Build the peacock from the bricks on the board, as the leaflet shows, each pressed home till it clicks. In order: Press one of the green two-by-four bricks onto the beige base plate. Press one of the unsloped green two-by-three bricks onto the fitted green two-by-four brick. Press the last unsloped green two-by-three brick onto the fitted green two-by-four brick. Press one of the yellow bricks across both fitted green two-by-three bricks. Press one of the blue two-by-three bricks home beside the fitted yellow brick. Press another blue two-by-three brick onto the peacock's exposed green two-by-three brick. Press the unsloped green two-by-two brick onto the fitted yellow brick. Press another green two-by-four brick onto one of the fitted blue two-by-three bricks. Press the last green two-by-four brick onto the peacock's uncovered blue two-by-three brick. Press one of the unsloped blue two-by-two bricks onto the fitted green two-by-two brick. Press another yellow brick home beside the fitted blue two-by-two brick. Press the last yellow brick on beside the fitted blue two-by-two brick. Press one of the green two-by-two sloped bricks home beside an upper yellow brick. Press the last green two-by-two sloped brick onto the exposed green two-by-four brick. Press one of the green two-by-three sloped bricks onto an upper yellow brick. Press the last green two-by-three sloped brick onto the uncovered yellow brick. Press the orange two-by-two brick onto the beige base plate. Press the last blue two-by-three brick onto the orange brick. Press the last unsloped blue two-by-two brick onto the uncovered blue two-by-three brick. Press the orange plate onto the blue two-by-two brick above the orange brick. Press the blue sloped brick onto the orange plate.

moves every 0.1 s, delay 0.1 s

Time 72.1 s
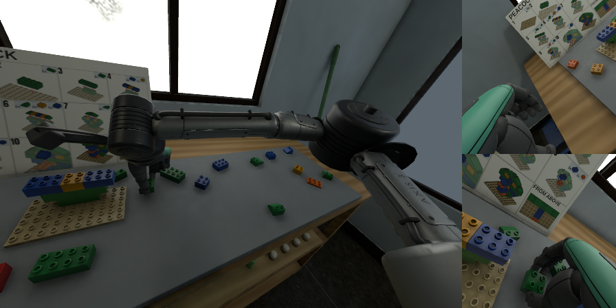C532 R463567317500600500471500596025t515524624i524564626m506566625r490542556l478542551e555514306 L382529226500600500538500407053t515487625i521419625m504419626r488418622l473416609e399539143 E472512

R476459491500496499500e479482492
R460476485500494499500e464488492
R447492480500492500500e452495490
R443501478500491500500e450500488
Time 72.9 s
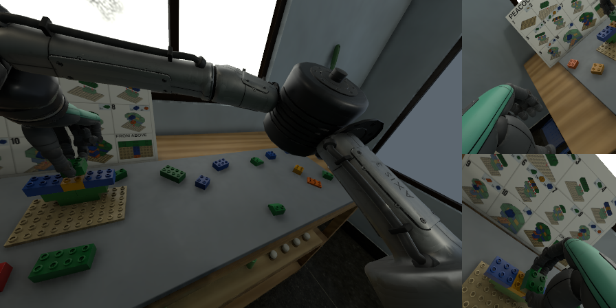C532 R434553306502600501457501590025t515524624i524564626m506566625r490543556l478542551e528509298 L382529226500600500538500407053t515487625i521419625m504419626r488418622l473416609e399539144 E472512

hold
hold
R501504501499503503500
R502508502498505505500
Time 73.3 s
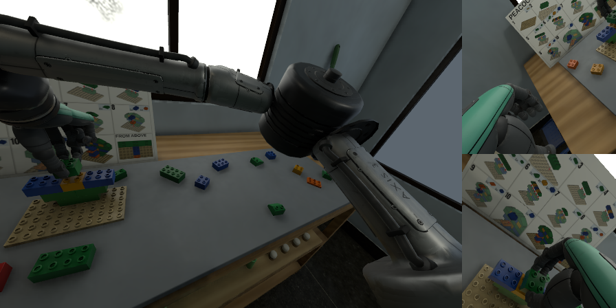C532 R434554306501600501457500590026t515524624i523564626m506565625r490543556l478542551e528510299 L382529226500600500538500407053t515487625i521419625m504419626r488418622l473416609e399539144 E472512

R502507502499504504500
R501504501
R500502499
R500503499
